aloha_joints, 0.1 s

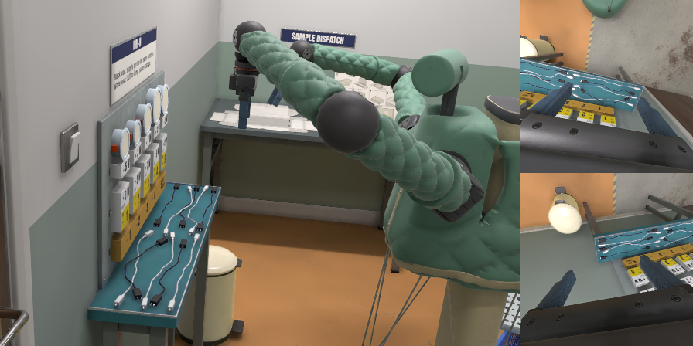R joints 36 102 -15 126 110 -72 24, 560 -490 1098, 41 25 -88, -18 96 19, 110. L joints 128 46 -98 113 -59 98 -113, 621 162 1191, 0 0 -100, 0 100 0, 110. Torso joints 523. Base. Camera 524 1734 1591, 3 -94 -33, -100 -6 8
[2.232, 0.801, -1.714, 1.966, -1.023, 1.704, -1.972, 1.00, 0.623, 1.785, -0.265, 2.201, 1.918, -1.257, 0.426, 1.00, 0.523, 0.000, 0.000, 0.000]

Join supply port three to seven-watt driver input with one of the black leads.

[2.232, 0.801, -1.714, 1.966, -1.023, 1.704, -1.972, 1.00, 0.695, 1.724, -0.374, 2.201, 1.847, -1.283, 0.309, 1.00, 0.524, 0.000, 0.000, 0.000]
